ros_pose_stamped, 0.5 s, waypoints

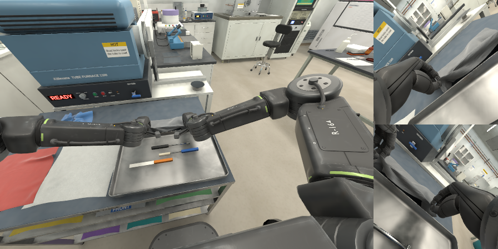R 540 -91 63, 31 1 -95, 95 5 31, 0, tips 13 38 103, 17 49 105, 3 46 104, -10 43 102, -23 45 92. L 568 90 50, 31 -2 -95, -95 5 -31, 0, tips 13 -37 102, 17 -49 105, 3 -47 104, -11 -45 102, -23 -46 92. Base. Camera 133 -15 504, 68 -13 -72, -19 -98 0
right_pose: {position: {x: 0.5403, y: -0.0912, z: 0.0628}, orientation: {x: 0.680, y: 0.716, z: 0.113, w: 0.109}}
right_gripper: {position: 0.0000}
right_thumb: {thumb_x: 0.0129, thumb_y: 0.0377, thumb_z: 0.1026}
right_index: {index_x: 0.0174, index_y: 0.0487, index_z: 0.1051}
right_middle: {middle_x: 0.0035, middle_y: 0.0455, middle_z: 0.1041}
right_ring: {ring_x: -0.0100, ring_y: 0.0433, ring_z: 0.1024}
right_little: {little_x: -0.0234, little_y: 0.0446, little_z: 0.0920}
left_pose: {position: {x: 0.5678, y: 0.0903, z: 0.0496}, orientation: {x: -0.678, y: 0.718, z: -0.117, w: 0.106}}
left_gripper: {position: 0.0000}
left_thumb: {thumb_x: 0.0135, thumb_y: -0.0365, thumb_z: 0.1023}
left_index: {index_x: 0.0175, index_y: -0.0485, index_z: 0.1046}
left_middle: {middle_x: 0.0035, middle_y: -0.0469, middle_z: 0.1041}
left_ring: {ring_x: -0.0109, ring_y: -0.0445, ring_z: 0.1018}
left_little: {little_x: -0.0233, little_y: -0.0460, little_z: 0.0920}
base: {forward: 0.0000, left: 0.0000, turn_left: 0.000}

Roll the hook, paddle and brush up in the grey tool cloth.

right_pose: {position: {x: 0.5505, y: -0.0915, z: 0.0468}, orientation: {x: 0.681, y: 0.718, z: 0.104, w: 0.101}}
right_thumb: {thumb_x: 0.0138, thumb_y: 0.0439, thumb_z: 0.1001}
right_index: {index_x: 0.0174, index_y: 0.0430, index_z: 0.1031}
right_middle: {middle_x: 0.0035, middle_y: 0.0458, middle_z: 0.1038}
right_ring: {ring_x: -0.0101, ring_y: 0.0433, ring_z: 0.1024}
right_little: {little_x: -0.0234, little_y: 0.0445, little_z: 0.0920}
left_pose: {position: {x: 0.5757, y: 0.0913, z: 0.0335}, orientation: {x: -0.678, y: 0.720, z: -0.106, w: 0.098}}
left_thumb: {thumb_x: 0.0136, thumb_y: -0.0417, thumb_z: 0.1002}
left_index: {index_x: 0.0173, index_y: -0.0443, index_z: 0.1027}
left_middle: {middle_x: 0.0035, middle_y: -0.0467, middle_z: 0.1036}
left_ring: {ring_x: -0.0109, ring_y: -0.0444, ring_z: 0.1018}
left_little: {little_x: -0.0233, little_y: -0.0459, little_z: 0.0921}
base: {forward: 0.0001, left: 0.0000, turn_left: 0.000}
